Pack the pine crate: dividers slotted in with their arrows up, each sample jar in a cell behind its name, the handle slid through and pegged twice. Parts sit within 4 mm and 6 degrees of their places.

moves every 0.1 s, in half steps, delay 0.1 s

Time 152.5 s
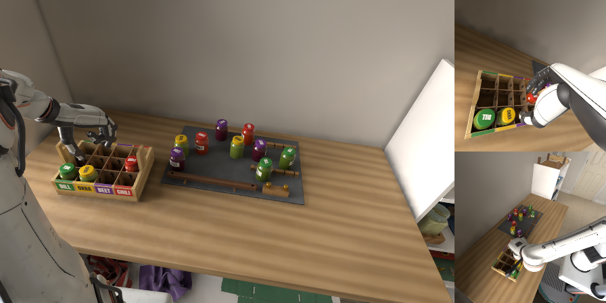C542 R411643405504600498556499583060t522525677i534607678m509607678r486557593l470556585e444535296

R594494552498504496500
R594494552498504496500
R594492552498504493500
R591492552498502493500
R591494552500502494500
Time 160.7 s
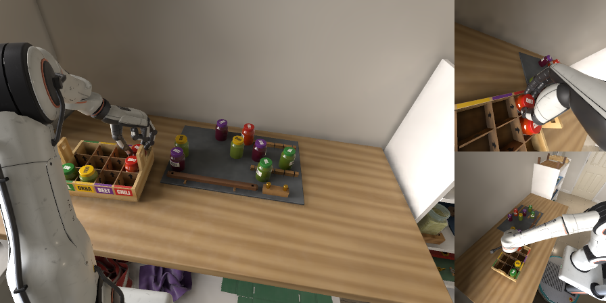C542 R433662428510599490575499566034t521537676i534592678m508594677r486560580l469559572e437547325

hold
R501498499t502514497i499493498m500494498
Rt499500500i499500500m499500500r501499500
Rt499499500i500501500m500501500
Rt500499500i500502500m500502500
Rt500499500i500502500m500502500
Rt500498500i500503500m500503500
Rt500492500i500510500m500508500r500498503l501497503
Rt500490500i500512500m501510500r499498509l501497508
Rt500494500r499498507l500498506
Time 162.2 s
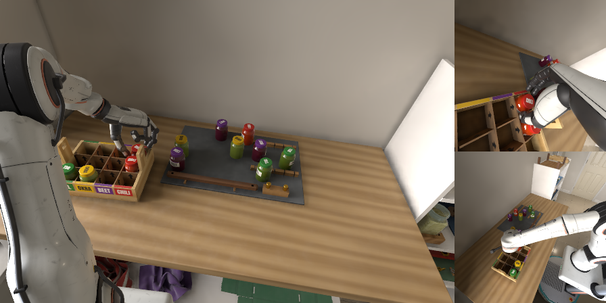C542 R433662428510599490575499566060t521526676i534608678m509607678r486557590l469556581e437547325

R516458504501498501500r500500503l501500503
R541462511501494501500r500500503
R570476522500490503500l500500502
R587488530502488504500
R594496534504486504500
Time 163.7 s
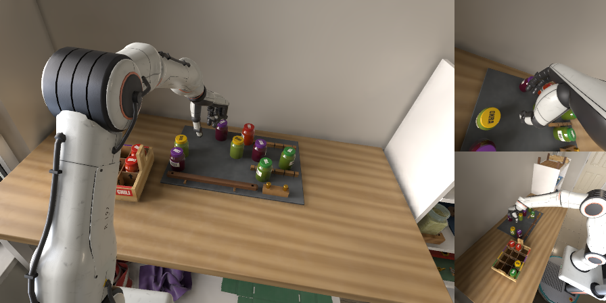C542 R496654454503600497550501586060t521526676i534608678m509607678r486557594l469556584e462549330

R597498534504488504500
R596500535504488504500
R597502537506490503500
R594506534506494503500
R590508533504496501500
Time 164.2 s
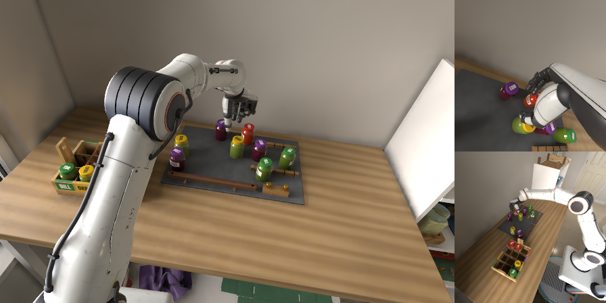C542 R522654464500600499540501591060t521526676i534608678m509607678r486557594l469556584e475559339

R573508527
R554506521
R532504513
R513500504
hold
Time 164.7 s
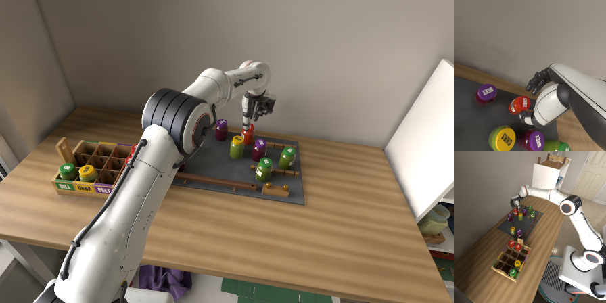C542 R537656471499600499539501592060t521526676i534608678m509607678r486557594l469556584e485572346

R499498499
hold
R499506499t501505500i500494500m500495500
R499516499
R497524500t500505500i500494500m500495500
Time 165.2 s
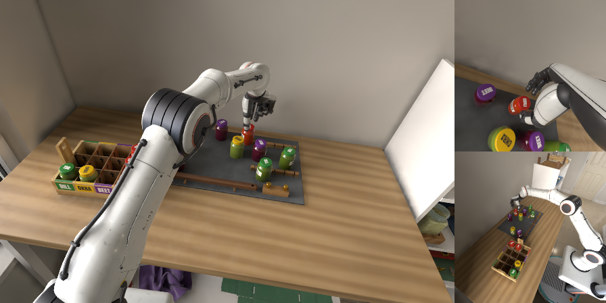C542 R537657471500600500539500592054t521528677i534604678m509604678r486557594l469556584e485572346

R497526500t500504500i500494500m500495500
R499518499i500494500m500495500
Rt500504500i500494500m500495500
Rt500504500i500494500m500495500
Rt500504500i500494500m500495500
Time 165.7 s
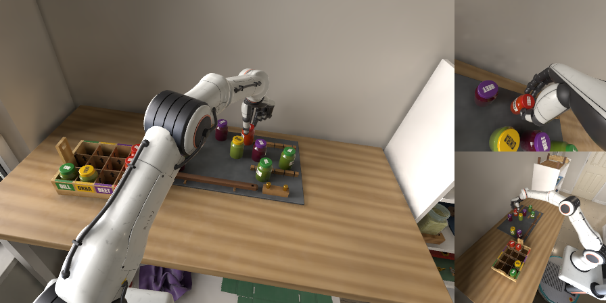C542 R537662471500600500539500592040t521534677i534595678m509596678r486557594l469556584e486573348

Rt500499500i500499500m500495500
Rt500502500i499497499m500499500
Rt501513497i499493498m500496498r500500498l501500498
Rt502523495i498489497m500493497r500500496l501501496
R499498499r500500496
Ri498488497m499492497r500500496l501501496
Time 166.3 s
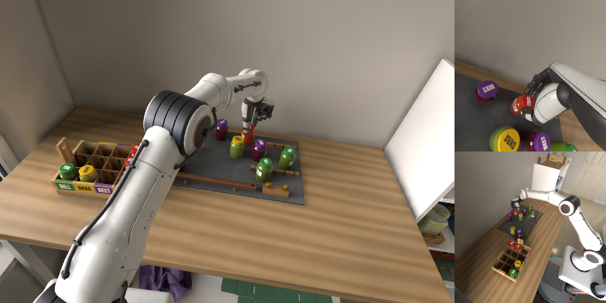C542 R537662471500600500539500592035t521536677i534592678m509593678r486557592l470556582e486573347

R499490499t502521495m499491497r500500496l501501497
R499476499r500501496l501501497
R498454496t502523494i498487496m500490496r500501496l500501497
R497436492t502526493i498486496m500489496r500501496l500501497
R495422487t502528492i498485495m500488495r500501496l500501497
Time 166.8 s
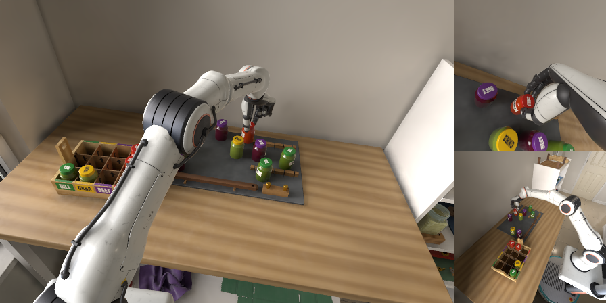C542 R537658471500600500539500592035t521536677i534592678m508592678r486558585l470558577e485572347

R494410483500498500500r500501496l500501497
R488406478500496500500r499501497
R479410472500494500500
R465420464500488500500t503528492r499502499l500500499
R445434454499478501500
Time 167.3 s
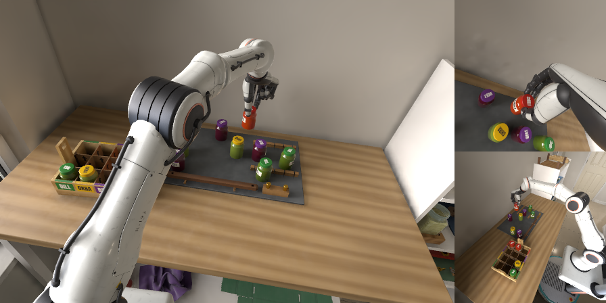C542 R535636466500600501537499593034t521536677i534591678m509592677r486559580l469559573e482562340

R430454446499468501500
R423474442499464501500
R422488440499462501500
R420494442497462503500
R419494443497462503500
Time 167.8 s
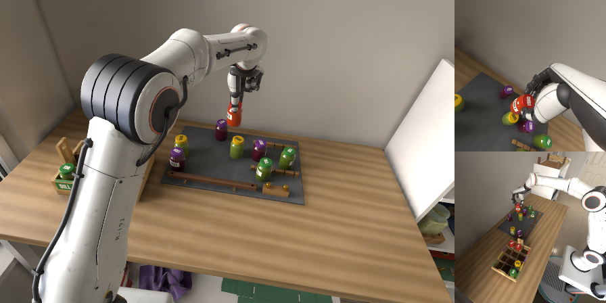C542 R517625452501600502510498600034t521536676i534591678m509592677r485560580l469559572e474548325

R419494443497462503500
R419496440497460503500
R419496440497460503500
R419494443497462503500
R419494443497462503500
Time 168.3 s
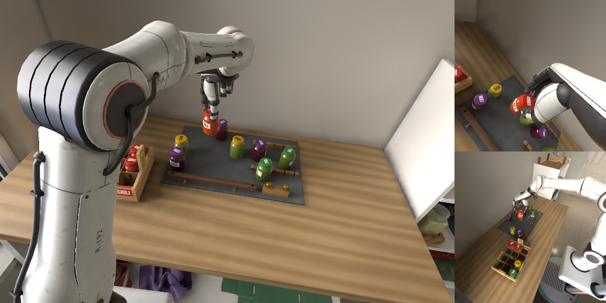C542 R496624436501600501474499596034t521536676i534591678m509592677r485560580l469559572e467540312

R420494442497460503500
R420496442497460503500
R419496443497462503500
R419494440497462503500
R419494440497462503500
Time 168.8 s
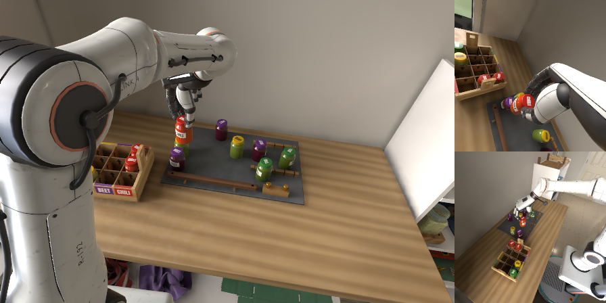C542 R474623420501600502441499581034t521536676i534591678m509592677r485560580l469559572e461536302

R420494442496462502500
R419496443496462502500
R420496442497462503500
R419502443497462503500t504528492r500501499
R416514446497462503500
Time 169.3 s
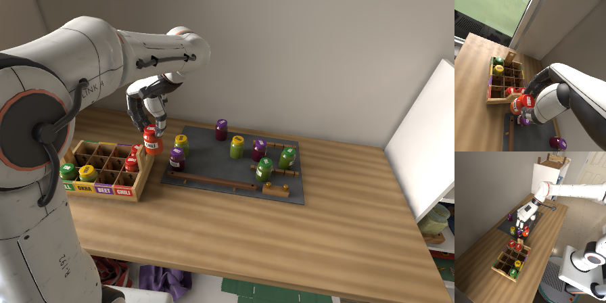C542 R453622405501600502417500555034t521536676i534591678m509592677r485560580l469559572e456534293

R419536457496466502500
R433560475496478502500
R450568492497488503500
R469560501499494504500
R486538503
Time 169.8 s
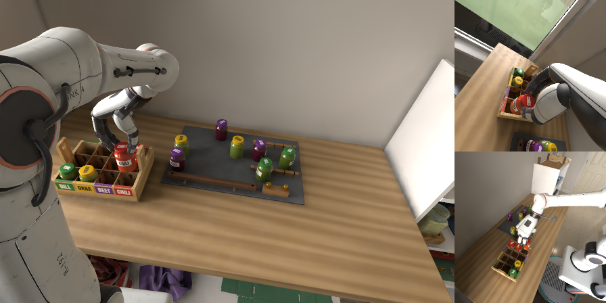C542 R434634395501600500406501533034t522537677i534592678m509592677r486561579l469559572e454534293

R494516500
hold
hold
hold
R501514499
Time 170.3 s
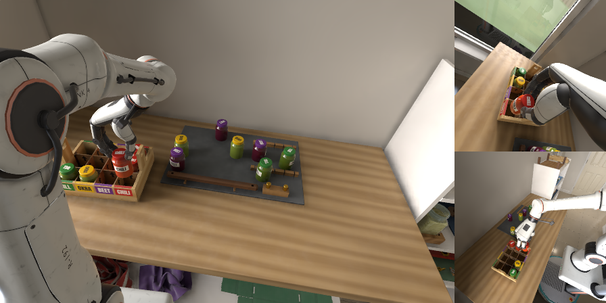C542 R432639396500600500405500532034t522536677i534592678m509592677r486561579l469559572e455535296

R501530499501500501500
R501538499
R501538499501500501500
R501540499
R500544497
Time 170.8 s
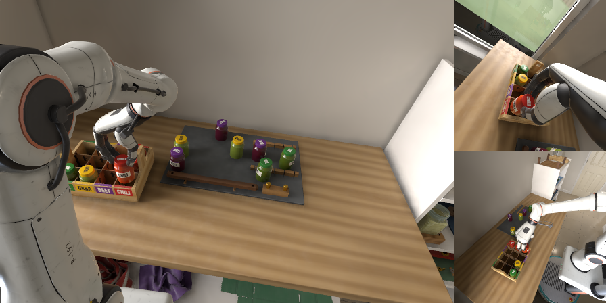C542 R432647396499600501405499532034t522536677i534592678m509592677r486561579l469559572e455535299

R500550497
R501552499
R503542497
R501524499
R500510497
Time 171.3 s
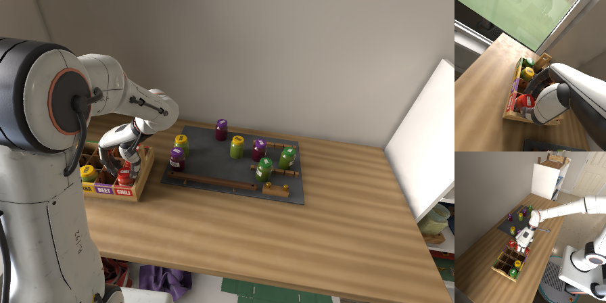C542 R432660396499600500405499532034t522536677i534592678m509592677r486561579l469559572e456537306

R500500497
hold
hold
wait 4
R500500500t501514497i499492498m500494498
Rt499500500i500499500m500499500
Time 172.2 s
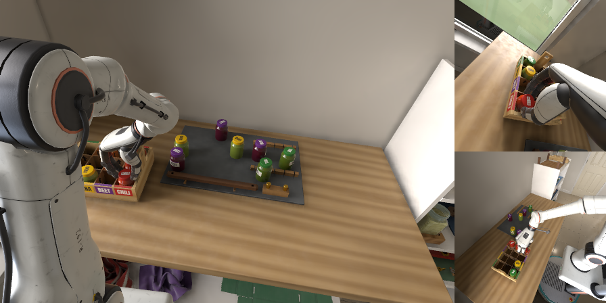C542 R432662396499600501405499532034t522537676i534592678m509592677r486561579l469559572e456537307

Rt500499500i500501500m500501500
Rt500499500i500502500m500502500
Rt500499500i500502500m500502500
Rt500498500i500503500m500503500
Rt500492500i499510500m500509500r500498505l501498505
Rt500490500i499512500m500511500l500498504
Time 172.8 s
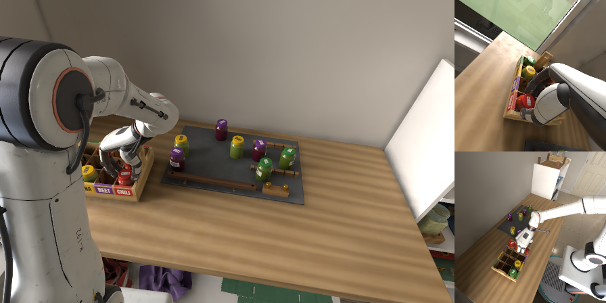C542 R432662396499600501405499532041t521533677i535595678m509595678r486561579l469559572e456537307

Rt500494500m500509500r500498509l501498508
Rr500498507l501499504
Rt500501500r500500505
Rr500500503l500500502
R500488497r500500503
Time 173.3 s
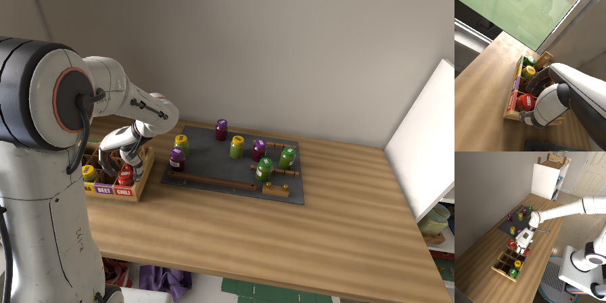C542 R432662396499600501405499532060t521525677i534607678m509607678r486558590l469556580e456537307

R500472497l500500502
R503450500r500499502l501500502
R510434504500502500500l501500502
R523430516500508500500
R542438531500512500500l500499501
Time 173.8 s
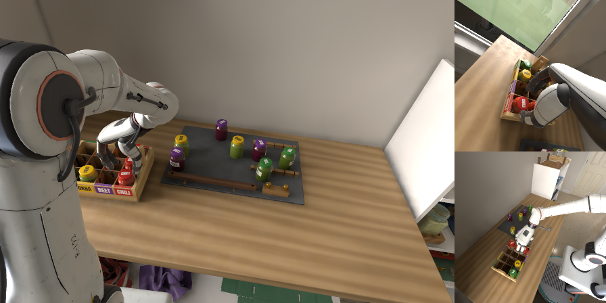C542 R432652397499600502405498533060t521526677i534607678m509607678r486557594l470556583e456536302

R558452546497516500500
R570472554497520500500
R577486558499522499500l501500501
R580490561499524499500
R578500560500522497500
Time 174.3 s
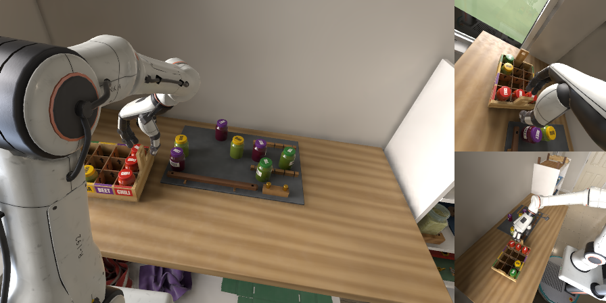C542 R448641410499600500412499547060t521526677i534607678m509607678r486557594l470555584e459537306

R573518557501520499500
R564540549501516499500
R551558539501510499500
R533562526
R520552514
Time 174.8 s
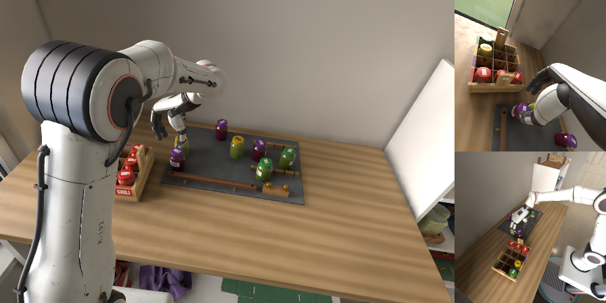C542 R466649425499600499421500561060t521526677i534607678m509607678r486557594l470555585e466543319

R510532504
R503514500
hold
hold
R499498499501500499500
